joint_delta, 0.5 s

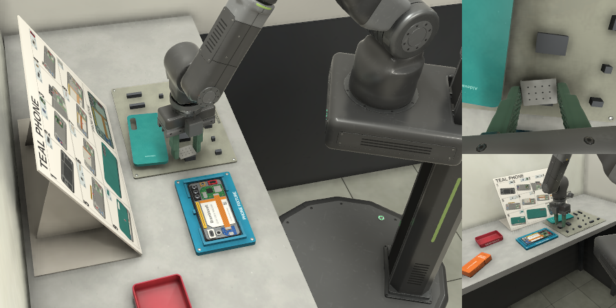R joints -34 52 98 0 29 -92, 465 194 22, 0 0 -100, -81 -59 0, 40. Torso joints 507. Camera 285 1229 1060, 6 -71 -71, -99 -14 6

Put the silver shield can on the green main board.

R499486501499515501496
